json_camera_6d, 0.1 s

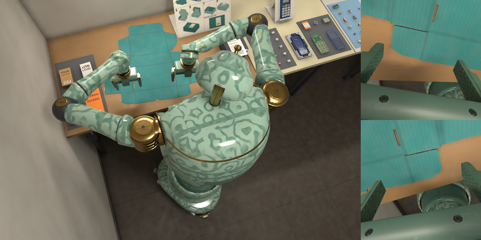R 22 -212 1310, -9 37 93, 98 -13 14, 110. L -251 -168 1279, 1 35 94, 98 -17 5, 101. Base. Camera 2046, 4 -36 -93
{"right": {"position": [0.022, -0.212, 1.310], "rotation": [-0.170, -0.921, 0.350, 0.982, -0.126, 0.144], "gripper": 0.110}, "left": {"position": [-0.251, -0.168, 1.279], "rotation": [-0.178, -0.920, 0.348, 0.984, -0.169, 0.055], "gripper": 0.101}, "base": [0.000, 0.000, 0.000]}

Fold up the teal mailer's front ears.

{"right": {"position": [0.021, -0.207, 1.321], "rotation": [-0.169, -0.921, 0.350, 0.982, -0.126, 0.144], "gripper": 0.110}, "left": {"position": [-0.251, -0.163, 1.291], "rotation": [-0.178, -0.920, 0.348, 0.984, -0.170, 0.055], "gripper": 0.101}, "base": [0.000, 0.000, 0.000]}
